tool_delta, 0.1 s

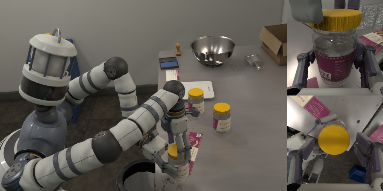R 39 775 882, 0 100 0, 38 0 -93, 86. L 45 852 879, 72 14 -68, -69 0 -72, 67. Camera 948, -5 53 85, 100 10 0

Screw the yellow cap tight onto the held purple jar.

R500500511500500500472 L500500500500500500491
